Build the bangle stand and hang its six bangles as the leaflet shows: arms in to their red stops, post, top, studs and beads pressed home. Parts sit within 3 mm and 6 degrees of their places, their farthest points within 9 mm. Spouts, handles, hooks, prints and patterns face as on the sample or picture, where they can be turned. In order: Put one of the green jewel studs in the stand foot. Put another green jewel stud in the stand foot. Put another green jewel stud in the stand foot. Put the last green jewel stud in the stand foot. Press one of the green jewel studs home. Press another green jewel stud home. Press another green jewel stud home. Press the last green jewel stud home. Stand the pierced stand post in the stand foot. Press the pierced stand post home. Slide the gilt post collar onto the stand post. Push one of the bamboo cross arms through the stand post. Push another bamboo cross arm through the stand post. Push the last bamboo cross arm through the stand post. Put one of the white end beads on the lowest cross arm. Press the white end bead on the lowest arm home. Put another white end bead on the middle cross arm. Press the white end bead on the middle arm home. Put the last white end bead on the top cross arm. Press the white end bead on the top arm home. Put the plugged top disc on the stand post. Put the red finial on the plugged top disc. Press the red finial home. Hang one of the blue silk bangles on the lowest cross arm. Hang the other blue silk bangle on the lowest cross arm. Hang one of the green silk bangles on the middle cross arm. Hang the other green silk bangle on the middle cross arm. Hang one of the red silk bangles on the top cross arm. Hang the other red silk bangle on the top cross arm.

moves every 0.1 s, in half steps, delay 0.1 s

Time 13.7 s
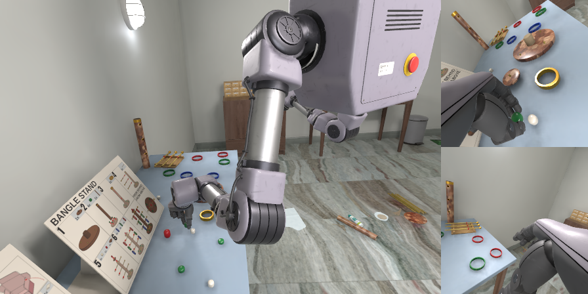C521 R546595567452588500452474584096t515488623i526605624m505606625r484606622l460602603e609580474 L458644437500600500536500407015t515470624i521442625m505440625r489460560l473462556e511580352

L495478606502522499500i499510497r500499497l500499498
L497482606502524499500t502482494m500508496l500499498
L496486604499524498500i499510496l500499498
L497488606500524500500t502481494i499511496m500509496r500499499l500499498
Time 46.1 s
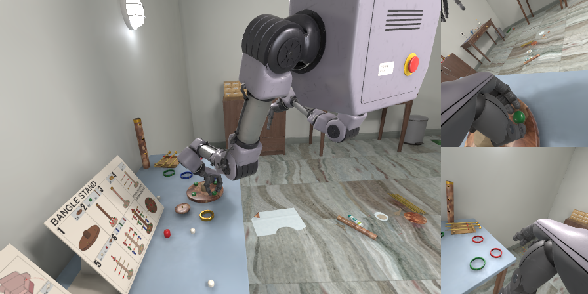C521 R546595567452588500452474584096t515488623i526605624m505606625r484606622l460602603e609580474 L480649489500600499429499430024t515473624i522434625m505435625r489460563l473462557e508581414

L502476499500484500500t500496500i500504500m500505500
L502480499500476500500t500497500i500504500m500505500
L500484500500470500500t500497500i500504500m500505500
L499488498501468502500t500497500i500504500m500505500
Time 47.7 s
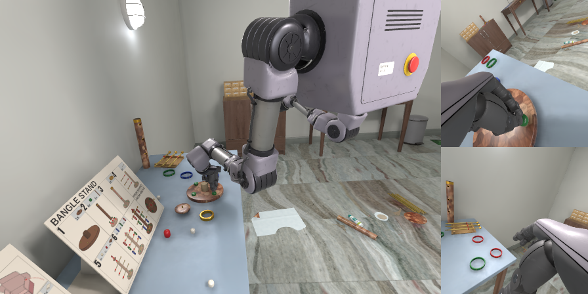C521 R546595567452588500452474584096t515488623i526605624m505606625r484606622l460602603e609580474 L480646489500600500473500404000t515458624i521449625m505452625r489460564l473463557e520586404

L500506500t501498499r500500497l500500498
L501512497t500498499i500502499l500500498
L503516497r500499498l500499498
L505522491
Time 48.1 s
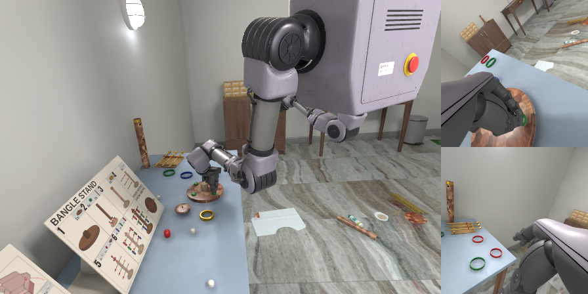C521 R546595567452588500452474584096t515488623i526605624m505606625r484606622l460602603e609579474 L480647489500600501473500404000t515460624i521450625m505452625r489460561l473462555e520586404

L508530483
L510540476t501492498i500502500m500501500
L512546471t502484495i499506498m500504498
L513550469t503477491i499508497m500507496r500499498l500499499
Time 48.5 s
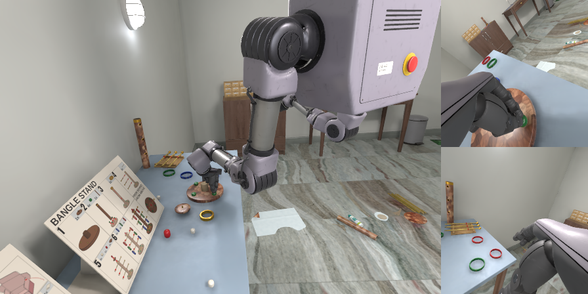C521 R546595568452588500452474584096t515488623i526605624m505606625r484606622l460602603e609579474 L481647490499600503473503404000t514461624i520452624m505453624r488459560l473462554e520586402

L512554467i499508496l500499498
Lt503483493i499506497m500506497r500499498
Lt502489496i500504499m500502499
L512548471t502493498i500502500m500501500r500500501l500500501
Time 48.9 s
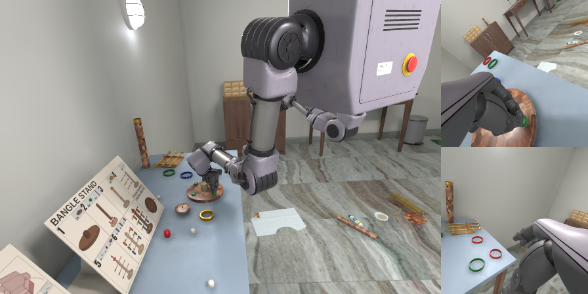C521 R546595568452588500452474584096t515488623i526605624m505606625r484606622l460602603e610579474 L481647490499600504473503404000t514460624i520452624m505454624r488458558l472461552e520586402

L510540476r500501502l500501502
L506522484t502491497m500500499r500501503
L502506495t502492498i500500499m500499500l500501502
L501494513t502490497m500501499
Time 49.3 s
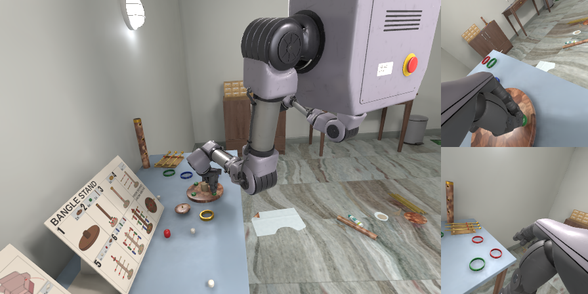C521 R546595567452588500452474584096t515488623i526605624m505606625r484606622l460602603e609580474 L480647489500600501473501404000t514460624i521451625m505452624r488459561l473462555e520586403

L501486532t502489496i500503498m500502499
L499484555t502490497l500499500
L499492565t502489496r500500499
L501498569t502487496i500504498m500503498l500499499
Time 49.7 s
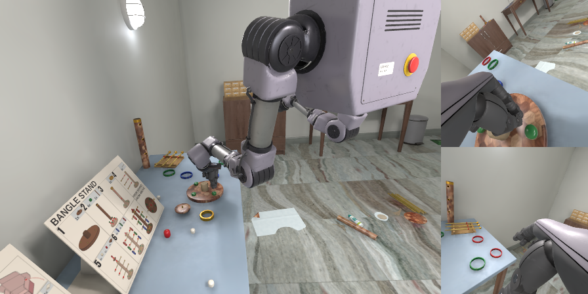C521 R546595567452588500452474584096t515488623i526605624m505606625r484606622l460602603e609580474 L480645499500600500473500404000t514460624i520452625m505452624r488459561l473461555e518583413

L501500569l500500499
L501504558t503486495m500504498r500500499l500500499
L502508545t503487496m500503499l500500499
L502514521t502493498i500501499m500501500r500499497l500499498
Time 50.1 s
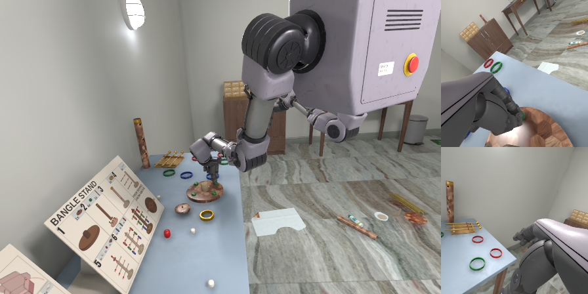C521 R546595567452588500452474584096t515488623i526605624m505606625r484606622l460602603e609580474 L481646512500600500473500404000t514460624i520452625m505452624r488459559l473461554e515577425

L502518504t501498499i500498500m500498501r500499499l500500499
L502522490i500497501r500500502l500501502
L506530482t501494498i500498500m500499501r500501505l500501504
L508538477t502484494i500503498m500503498r500501503l500501502
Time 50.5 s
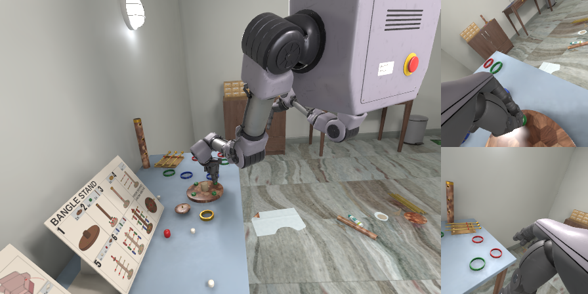C521 R546595568452588500452474584096t515488623i526605624m505606625r484606622l460602603e609579474 L481648513500600501473501404000t514462625i520453624m505453624r488459560l473462555e515577426

L510544472t503477491i500506497m500506497r500500499l500500499
L511548469t504477491i500506497
L512552467r500500497l500499498
Lt504481493m500506498r500499497l500499498
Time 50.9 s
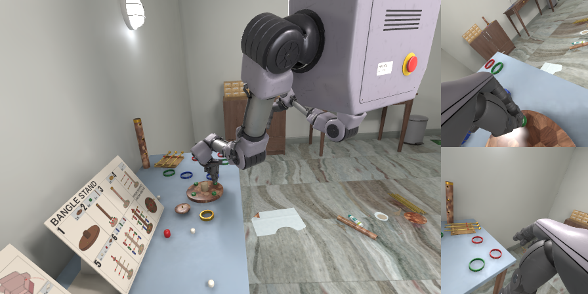C521 R546595568452588500452474584096t515488623i526605624m505606625r484606622l460602603e609579474 L481648513499600503473503404000t513461624i520455624m505454623r488459559l473461554e516577425

Lt503486496i500502499m500503500r500499498
L509546470t503490498i500501500m500502501r500500501l500500501
L506538474
L504522483t502493498i500497501m500497501r500501504l500501503
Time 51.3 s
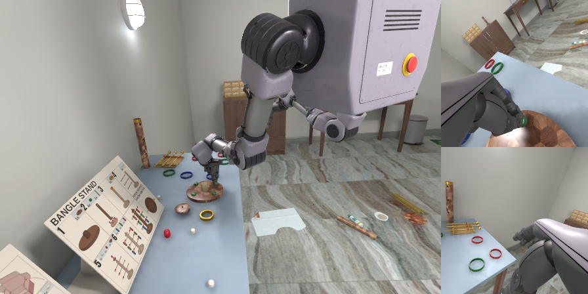C521 R546595568452588500452474584096t515488623i526605624m505606625r484606622l460602603e609580474 L481648513499600502473502404000t513462625i520454624m505454624r488458559l473461554e516577425

L499506492t502495499i500496501m500496501r500501504l500501503
L486494497t502495499r500501504l500501503
L468486502t502492498i500500499m500500501
L448484505m500501499
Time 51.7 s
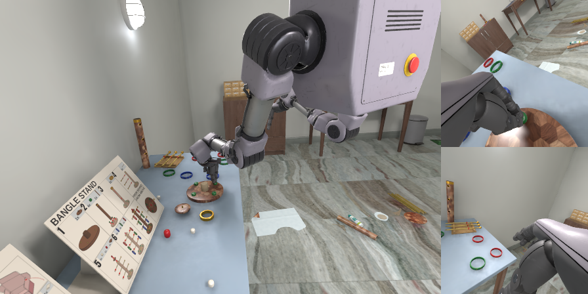C521 R546595567452588500452474584096t515488623i526605624m505606625r484606622l460602603e609580474 L478646512500600500473500404000t514461625i520452625m505451625r489460563l473462557e513576427

L434490504m500501500
L428498500t502493498i500499500
L428500500t502491497i500501499m500501499
L440504502t502492497i500500499m500501499
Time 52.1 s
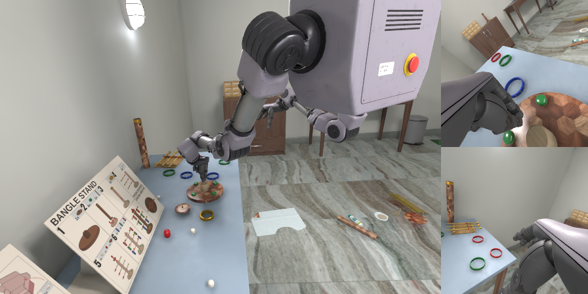C521 R546595567452588500452474584096t515488623i526605624m505606625r484606622l460602603e609580474 L463645513500600500473500404000t514460625i520452625m505451625r489460564l473462557e501570431

L457508501
L479514496t502490497i500501499m500502499r500500497l500500498
L495520493t502493498i500500499m500501500
L504524490t501496499i500498500m500500501
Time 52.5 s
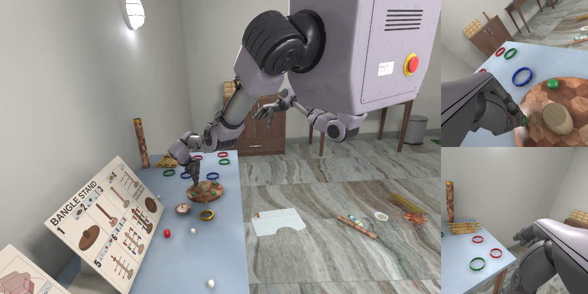C521 R546595567452588500452474584096t515488623i526605624m505606625r484606622l460602603e609580474 L457647513500600500473500404000t513460625i520453625m505452624r489460561l473462556e495564435

L508530483t502494498i500498500r500500501
L512538477t503489497i500501500m500501500
L514544470t503484495i500502499m500502499r500499500
L515548468t503483495m500502499r500499498l500499499
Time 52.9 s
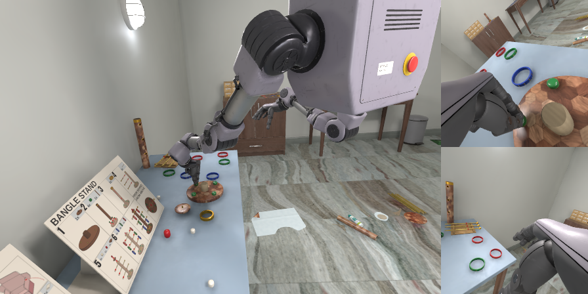C521 R546595568452588500452474584096t515488623i526605624m505606625r484606622l460602603e609579474 L458648513499600502473502404000t513462625i520454624m505453623r489459562l473462556e496565434

L516552465t503487496i500500499m500501500
Lt504477491i499508497m500509497r500500498l500499498
Lt503483494i500505498m500506498r500499498
L513548469t503489497i500502500m500503500r500500499
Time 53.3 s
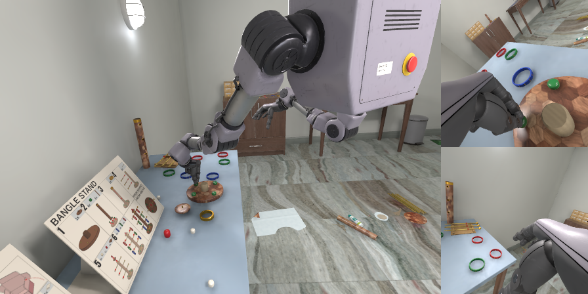C521 R546595568452588500452474584096t515488623i526605624m505606625r484606622l460602603e609579474 L457648513499600502473502404000t513461625i520455624m505454623r488459559l473461554e496566433

L511538474r500500501l500500501
L507522482r500501502
L503506488t502496499i500495501m500495502r500501503l500501503
L499494483r500501504l500501503
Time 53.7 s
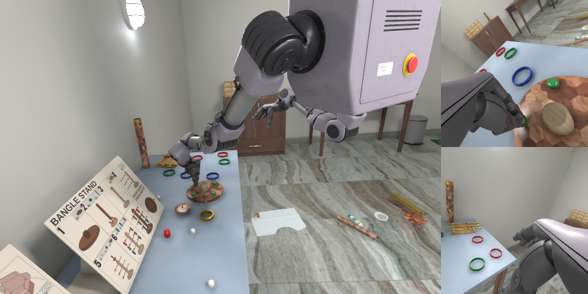C521 R546595568452588500452474584096t515488623i526605624m505606625r484606622l460602603e609580474 L457647513499600501473500404000t513461625i520453624m505453624r489459561l473461555e496565434

L499486472r500501504l500501503
L498486455t502493498i500499500m500500499
L498494440t502492498r500500501
L500500428t502491498i500500499m500502499
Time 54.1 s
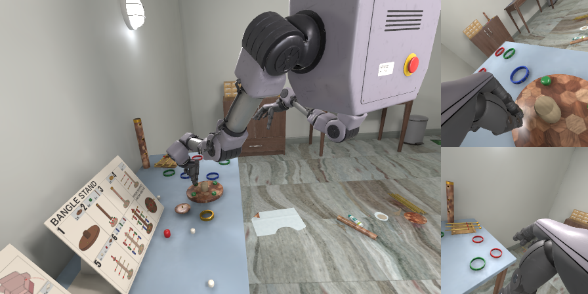C521 R546595567452588500452474584096t515488623i526605624m505606625r484606622l460602603e609580474 L457645504499600500473500404000t513461625i520453625m505451624r489460565l473462558e498574423

L500502428t503490497i500501499m500503499r500500499l500500499
L500504439i500501499m500502499r500499498
L498508455t502493498i500499500
L500514474t502495498m500501500
